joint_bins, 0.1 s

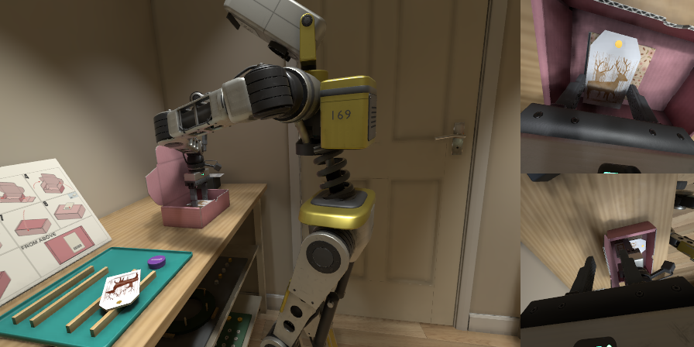R joints 99 17 -100 50 111 -87 -71, 583 -114 1037, -4 17 -98, -97 -23 0, 40. L joints 78 5 -101 63 85 -75 73, 498 -2 845, 0 0 -100, -24 97 0, 68. Torso joints 442. Base. Camera -211 703 1141, 50 -84 -20, -86 -50 -6

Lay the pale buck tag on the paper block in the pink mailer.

128 128 128 128 128 128 128 93 126 127 128 126 127 129 127 152 128 128 128 128
